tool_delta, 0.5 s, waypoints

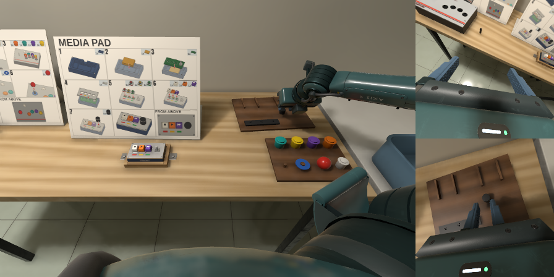R 270 404 555, 1 80 60, 100 -1 0, 24. L -517 249 74, -19 64 74, 97 1 25, 110. Base. Head -29 45. Camera 457, 0 71 71, 100 0 0

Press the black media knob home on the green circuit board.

R510503521498499503503 L501499500 B500500500
